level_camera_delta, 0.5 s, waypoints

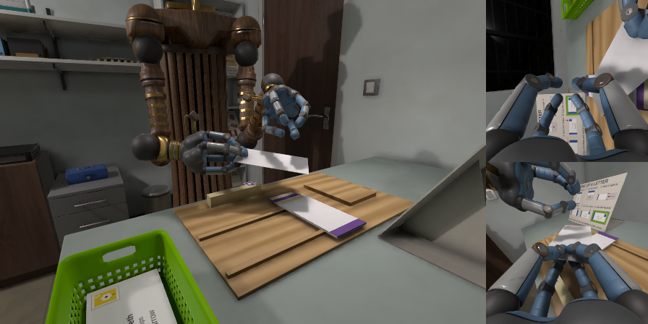R -7 165 682, 99 11 4, -7 84 -53, 2, tips 0 -11 178, 11 0 179, 0 11 178, -11 1 179. L 128 80 655, 7 45 -89, -84 51 19, 32, tips 0 26 178, 26 0 179, 0 -26 179, -26 0 179. Base. Camera 330, -1 26 96, 100 2 0

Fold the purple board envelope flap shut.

R506504573499532511498t500519488i472500480m500473481r530499479 L580564438531487520501t500500500i500500500m500500500r500500500 B500500500
